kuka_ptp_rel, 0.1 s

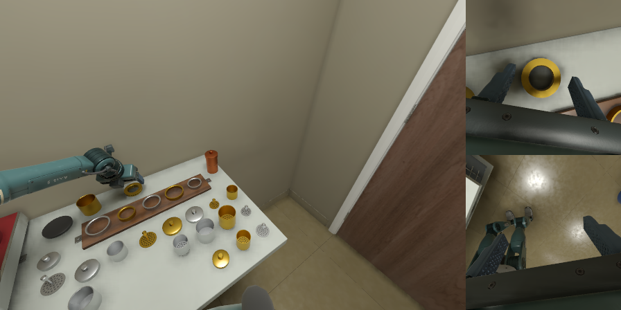R joints 132 77 -101 106 -72 115 -148, 358 -401 384, 0 0 -100, 0 -100 0, 110. L joints 70 61 -92 76 -115 47 43, 575 459 52, 45 13 -88, 28 -96 0, 78. Torso joints 476. Base. Camera 116 9 568, 79 8 -60, 11 -99 0

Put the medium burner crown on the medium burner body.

L: PTP_REL {A1 -0.88, A2 -0.65, A3 -0.09, A4 -1.00, A5 -0.26, A6 -0.97, A7 0.12}
